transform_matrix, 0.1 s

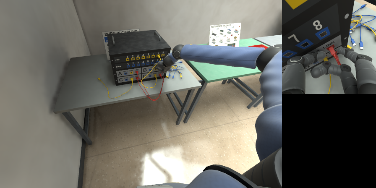R 981 -410 934, 67 -8 -74, -44 -84 -32, 4, tips 0 -21 168, 15 35 178, -15 -25 119. Base. Head -14 46. Camera 134 -27 1574, 67 -16 -73, -24 -97 0
matrix: 0.593 -0.443 0.672 0.981 -0.539 -0.839 -0.078 -0.410 0.598 -0.316 -0.736 0.934; gripper: 0.004; thumb: 0.000 -0.021 0.168; index: 0.015 0.035 0.178; middle: -0.015 -0.025 0.119
base: 0.000 0.000 0.000
head: -0.239 0.806

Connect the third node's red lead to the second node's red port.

matrix: 0.592 -0.450 0.669 0.984 -0.543 -0.836 -0.081 -0.409 0.595 -0.316 -0.739 0.935; gripper: 0.000; thumb: 0.000 -0.010 0.168; index: 0.015 0.035 0.177
head: -0.238 0.806
